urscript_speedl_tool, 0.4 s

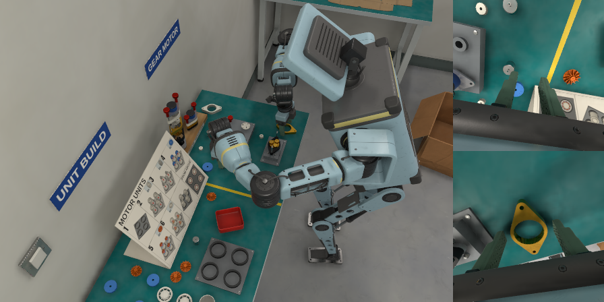R 220 1374 1187, 11 99 -5, 46 -1 89, 75. L -67 1292 938, 0 100 0, -33 0 -94, 34. Base. Camera 1395, -3 79 61, 100 4 0

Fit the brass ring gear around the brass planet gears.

speedl(in_tool([0.002, 0.001, 0.012, 0.00, 0.00, 0.00]), a=5) # right
rq_move(82) # right
speedl(in_tool([0.000, 0.000, 0.000, 0.00, 0.00, 0.00]), a=5) # left
rq_move(176) # left
set_base([0.000, 0.000, 0.000])
